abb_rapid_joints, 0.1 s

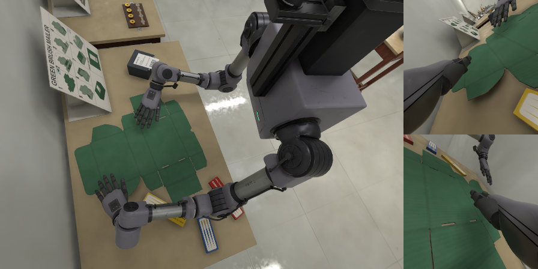R joints -2 8 111 51 -83 -58, 425 -171 799, 9 18 -98, 41 89 21, 30, tips 55 104 74, 30 143 97, 5 154 102, -20 145 98, -44 120 88. L joints 21 11 85 52 -82 -58, 562 220 821, 9 -16 -98, -48 86 -18, 30, tips 55 -104 74, 30 -143 97, 5 -153 102, -20 -144 98, -44 -120 88. Torso joints 454. Base. Camera 393 329 1718, -20 -37 -91, -98 12 17
T_ROB_R: MoveAbsJ [-1.9,8.2,111.3,50.6,-83.1,-57.6], vmax, fine, tool0;
T_ROB_R: g_MoveTo 29.5;
T_ROB_R: Set_thumb [55.3,103.8,74.2];
T_ROB_R: Set_index [30.3,143.0,97.1];
T_ROB_R: Set_middle [5.0,153.6,101.8];
T_ROB_R: Set_ring [-20.1,144.7,97.9];
T_ROB_R: Set_little [-43.9,120.3,87.8];
T_ROB_L: MoveAbsJ [21.3,11.2,85.4,51.8,-81.8,-58.3], vmax, fine, tool0;
T_ROB_L: g_MoveTo 29.8;
T_ROB_L: Set_thumb [55.3,-103.6,74.4];
T_ROB_L: Set_index [30.3,-143.5,96.9];
T_ROB_L: Set_middle [5.0,-153.2,101.9];
T_ROB_L: Set_ring [-20.1,-144.3,97.7];
T_ROB_L: Set_little [-43.8,-119.9,88.2];
Set_torso [453.8];
Set_base [0.0,0.0,0.0];

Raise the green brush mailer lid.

T_ROB_R: MoveAbsJ [-12.2,16.9,115.7,61.9,-71.8,-60.7], vmax, fine, tool0;
T_ROB_R: g_MoveTo 29.1;
T_ROB_R: Set_thumb [56.0,103.9,74.2];
T_ROB_R: Set_index [30.3,142.8,97.1];
T_ROB_R: Set_middle [5.0,153.0,102.5];
T_ROB_R: Set_ring [-20.3,144.7,97.8];
T_ROB_R: Set_little [-44.3,122.1,85.3];
T_ROB_L: MoveAbsJ [18.0,20.3,84.4,65.2,-80.3,-64.2], vmax, fine, tool0;
T_ROB_L: g_MoveTo 29.9;
T_ROB_L: Set_thumb [55.1,-103.9,74.4];
T_ROB_L: Set_index [29.9,-143.0,97.2];
T_ROB_L: Set_middle [5.0,-152.7,102.3];
T_ROB_L: Set_ring [-20.5,-144.4,97.6];
T_ROB_L: Set_little [-43.8,-122.0,85.1];
Set_base [0.1,0.0,0.0];
